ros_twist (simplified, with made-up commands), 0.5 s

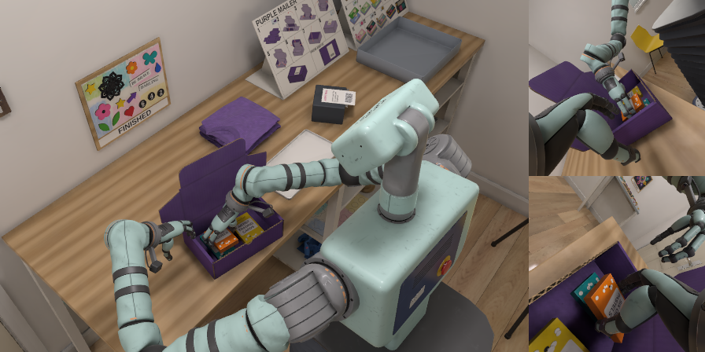R 455 82 846, 16 -3 -99, 15 99 0, 54, tips 14 7 105, 17 73 106, 3 73 105. L 459 211 931, 2 -18 -98, -7 98 -18, 64, tips 12 -1 104, 18 -77 106, 3 -77 106. Base. Camera -201 601 1974, 47 -49 -73, -72 -69 0

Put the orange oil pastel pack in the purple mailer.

right_twist: {linear: {x: -0.001, y: 0.001, z: -0.029}, angular: {x: 0.00, y: 0.00, z: 0.00}}
right_gripper: {position: 0.039}
right_thumb: {thumb_x: 0.000, thumb_y: 0.000, thumb_z: 0.000}
right_index: {index_x: 0.000, index_y: 0.000, index_z: 0.000}
right_middle: {middle_x: 0.000, middle_y: 0.000, middle_z: 0.000}
left_twist: {linear: {x: 0.000, y: 0.000, z: 0.000}, angular: {x: 0.00, y: 0.00, z: 0.00}}
left_gripper: {position: 0.064}
left_thumb: {thumb_x: 0.000, thumb_y: 0.000, thumb_z: 0.000}
left_index: {index_x: 0.000, index_y: 0.000, index_z: 0.000}
left_middle: {middle_x: 0.000, middle_y: 0.000, middle_z: 0.000}
cmd_vel: {linear: {x: 0.000, y: 0.000}, angular: {z: 0.000}}
